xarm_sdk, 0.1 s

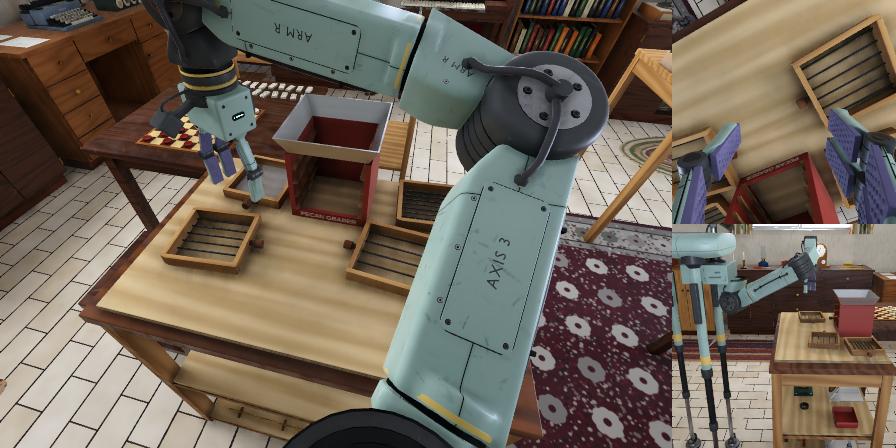R 585 267 227, -1 -1 -100, 43 90 -1, 73. Base. Camera 234 20 538, 68 17 -71, 25 -97 0
arm.set_servo_cartesian([584.9, 267.4, 227.4, -179.4, -0.3, 154.5])
arm.set_gripper_position(519)
base.move(0.0, 0.0, 0.0)

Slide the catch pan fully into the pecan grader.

arm.set_servo_cartesian([616.3, 291.2, 194.1, -180.0, 0.0, 139.8])
arm.set_gripper_position(370)
base.move(-0.1, 0.0, 0.0)
